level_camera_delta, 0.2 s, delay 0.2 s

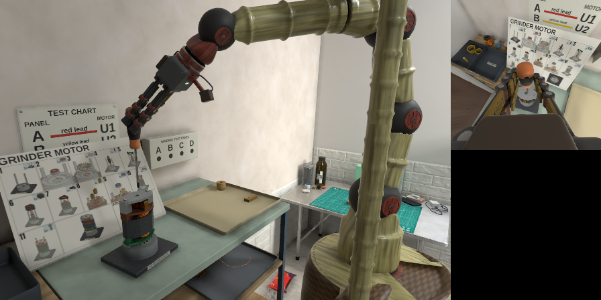R -208 80 664, -69 70 16, 24 1 97, 32. Camera 440, 0 22 97, 100 0 0

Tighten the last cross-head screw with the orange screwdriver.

R495499498500451499488
